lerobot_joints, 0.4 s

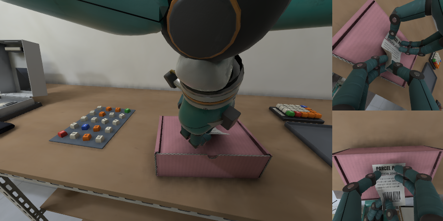R joints 80 34 -69 76 -96 93 -33, 492 -92 93, -10 -4 -99, 0 -100 5, 28, tips 0 -23 145, 12 22 147, -12 23 147. L joints 91 26 -89 113 44 -74 -120, 416 -83 110, 53 -24 -81, 42 -76 50, 0, tips 0 8 144, 12 -7 146, -12 -5 145. Torso joints 489. Base. Head 0 28. Camera 198 0 275, 88 0 -47, 0 -100 0
{"right_j1.pos": 80.3, "right_j2.pos": 34.2, "right_j3.pos": -68.8, "right_j4.pos": 76.2, "right_j5.pos": -96.0, "right_j6.pos": 92.9, "right_j7.pos": -32.6, "right_grip.pos": 23, "right_thumb_x.pos": 0.0, "right_thumb_y.pos": -22.7, "right_thumb_z.pos": 145.1, "right_index_x.pos": 11.5, "right_index_y.pos": 22.5, "right_index_z.pos": 146.6, "right_middle_x.pos": -11.5, "right_middle_y.pos": 23.1, "right_middle_z.pos": 146.5, "left_j1.pos": 90.8, "left_j2.pos": 26.5, "left_j3.pos": -88.7, "left_j4.pos": 113.1, "left_j5.pos": 43.9, "left_j6.pos": -73.9, "left_j7.pos": -119.8, "left_grip.pos": 0, "left_thumb_x.pos": 0.0, "left_thumb_y.pos": 7.5, "left_thumb_z.pos": 143.9, "left_index_x.pos": 11.5, "left_index_y.pos": -7.1, "left_index_z.pos": 146.2, "left_middle_x.pos": -11.5, "left_middle_y.pos": -4.8, "left_middle_z.pos": 144.9, "t1.pos": 489.1, "forward.pos": 0.0, "left.pos": 0.0, "turn_left.pos": 0.0, "pan.pos": 0.1, "tilt.pos": 28.0}

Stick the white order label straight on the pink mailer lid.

{"right_j1.pos": 80.2, "right_j2.pos": 33.8, "right_j3.pos": -69.4, "right_j4.pos": 75.7, "right_j5.pos": -96.4, "right_j6.pos": 92.9, "right_j7.pos": -32.5, "right_grip.pos": 26, "right_thumb_x.pos": 0.0, "right_thumb_y.pos": -27.7, "right_thumb_z.pos": 147.0, "right_index_x.pos": 11.5, "right_index_y.pos": 22.8, "right_index_z.pos": 147.0, "right_middle_x.pos": -11.5, "right_middle_y.pos": 22.6, "right_middle_z.pos": 146.9, "left_j1.pos": 90.9, "left_j2.pos": 26.6, "left_j3.pos": -88.7, "left_j4.pos": 113.1, "left_j5.pos": 44.0, "left_j6.pos": -73.8, "left_j7.pos": -120.0, "left_grip.pos": 19, "left_thumb_x.pos": 0.0, "left_thumb_y.pos": 19.2, "left_thumb_z.pos": 144.9, "left_index_x.pos": 11.5, "left_index_y.pos": -18.8, "left_index_z.pos": 146.2, "left_middle_x.pos": -11.5, "left_middle_y.pos": -25.0, "left_middle_z.pos": 145.9, "t1.pos": 488.4, "forward.pos": 0.0, "left.pos": -0.1, "turn_left.pos": 0.0, "pan.pos": 0.1, "tilt.pos": 28.0}
